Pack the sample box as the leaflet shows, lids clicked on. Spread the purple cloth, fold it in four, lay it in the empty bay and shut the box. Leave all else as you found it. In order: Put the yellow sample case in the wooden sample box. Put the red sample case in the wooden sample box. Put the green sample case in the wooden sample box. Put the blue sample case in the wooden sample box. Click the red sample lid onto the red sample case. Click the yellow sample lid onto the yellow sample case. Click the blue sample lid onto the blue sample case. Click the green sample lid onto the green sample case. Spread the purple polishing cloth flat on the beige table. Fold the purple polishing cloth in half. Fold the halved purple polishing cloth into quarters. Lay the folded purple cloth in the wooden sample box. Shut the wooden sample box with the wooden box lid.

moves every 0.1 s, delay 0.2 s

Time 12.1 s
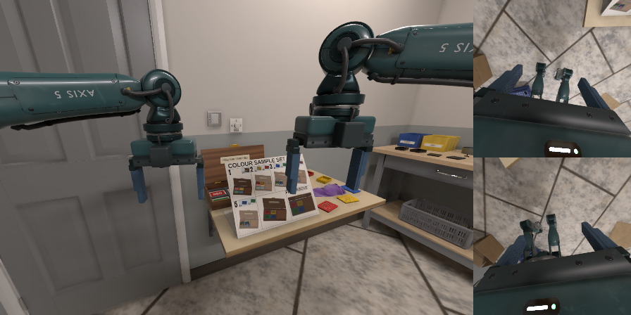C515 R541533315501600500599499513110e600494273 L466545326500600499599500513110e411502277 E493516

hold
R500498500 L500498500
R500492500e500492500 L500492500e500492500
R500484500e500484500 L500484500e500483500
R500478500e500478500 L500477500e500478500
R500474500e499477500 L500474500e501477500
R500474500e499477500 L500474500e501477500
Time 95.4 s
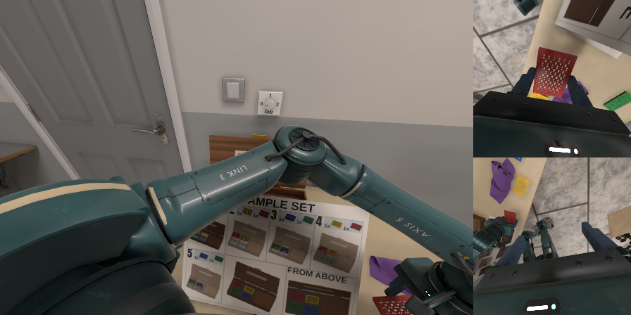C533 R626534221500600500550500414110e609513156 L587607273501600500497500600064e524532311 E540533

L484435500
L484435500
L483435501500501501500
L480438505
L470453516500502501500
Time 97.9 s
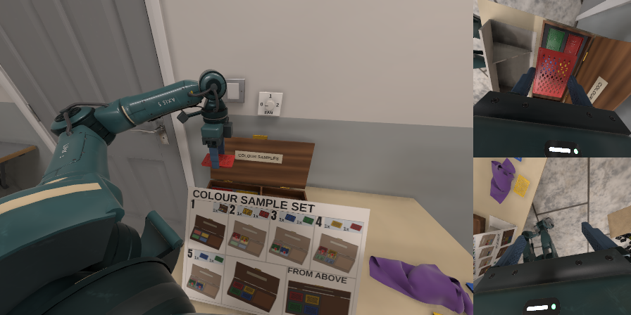C533 R626534221500600500550500414110e609513156 L485576355500600500515500599064e416536331 E540533

L488564524500501500500
L488564524
Re500500500 L489563523e504506503
L490554520501501500500e506504504
L492541516
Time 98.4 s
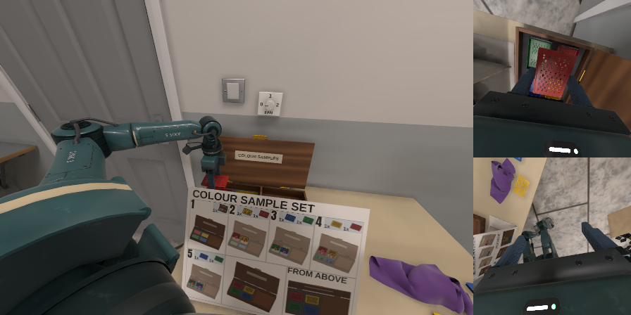C533 R626534221500600500550500414110e609513156 L479609367500600499516501599064e414542331 E540533

L495524508
L498510503
hold
L500502500
hold
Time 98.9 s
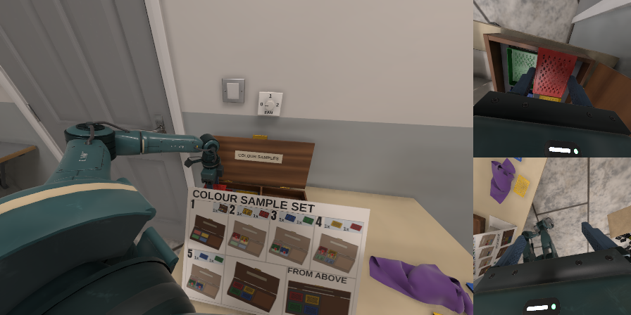C533 R626534221500600500550500414110e609513156 L477620371500600500517500599064e416543332 E540533

hold
hold
L511504506502499497500
L521509512504499495500
L518513510503500496500
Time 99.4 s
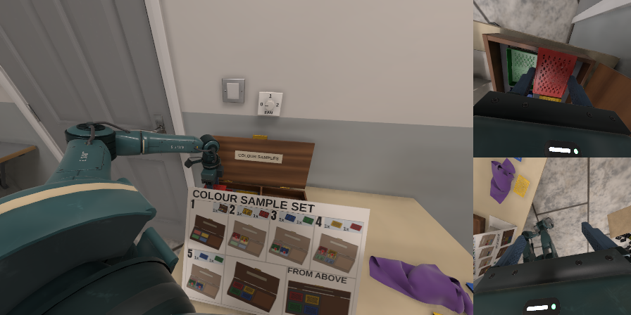C533 R626534221500600500550500414110e609513156 L478621372501600501516499599064e417543333 E540533

L510515505502500497500
L503512502
L501507500
L500504500
L500504499
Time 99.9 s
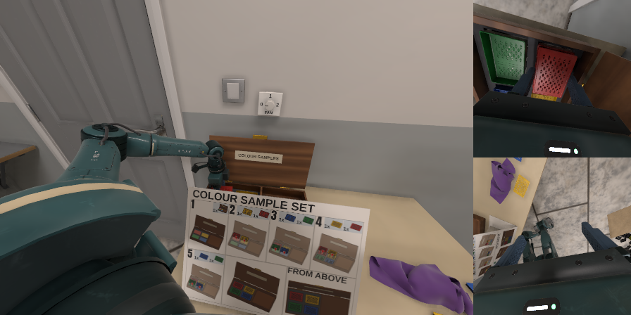C533 R626534221500600500550500414110e609513156 L484627375506600504516495599064e421545335 E540533

L500503500
hold
hold
hold
L499501499
L499500499
